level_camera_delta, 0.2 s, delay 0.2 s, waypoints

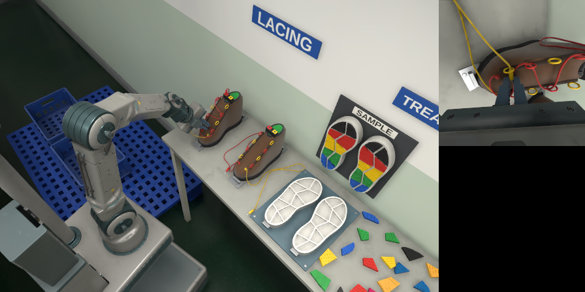R -56 942 824, 53 80 29, 65 -60 46, 7. Camera 1034, 0 79 61, 100 0 0

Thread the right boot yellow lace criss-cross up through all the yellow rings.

R470480470512544530493
